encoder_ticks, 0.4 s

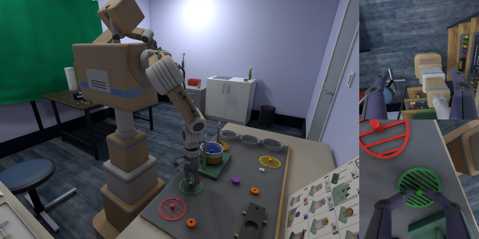R joints 87 138 -146 112 -33 -17 -8, -72 -518 35, 0 0 -100, 47 88 0, 26, tips 0 -22 146, 0 21 146. L joints 128 10 -120 89 -68 38 -103, 410 149 353, 0 0 -100, 0 -100 0, 126, tips 0 75 146, 0 -74 147. Torso joints 605. Base. Camera -599 -846 590, 74 55 -38, 59 -81 0
3043,3619,382,3328,1672,1857,1960,26,0,-22,146,0,21,146,3505,2157,684,3062,1273,2475,875,126,0,75,146,0,-74,147,605,0,0,2048

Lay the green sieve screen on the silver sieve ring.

3045,3619,380,3326,1671,1856,1960,17,0,-17,146,0,17,146,3504,2158,684,3063,1274,2473,876,126,0,75,146,0,-74,147,606,0,0,2048
